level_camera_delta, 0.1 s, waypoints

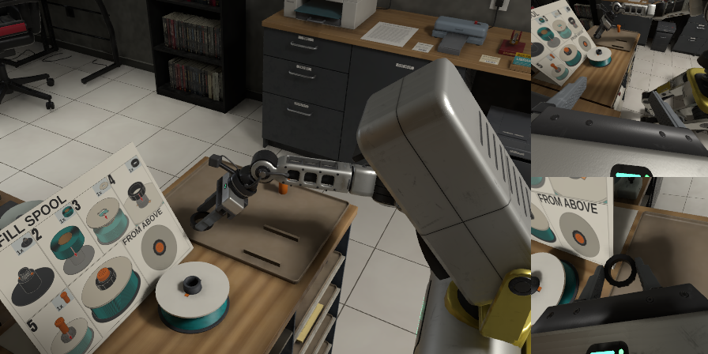R -138 793 946, -71 71 -3, -5 0 100, 53. L -100 603 288, 18 44 88, 94 18 -28, 110. Base. Camera 1675, 1 58 82, 100 -2 0

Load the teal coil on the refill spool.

R516476450499492499490 L500500500 B500500500
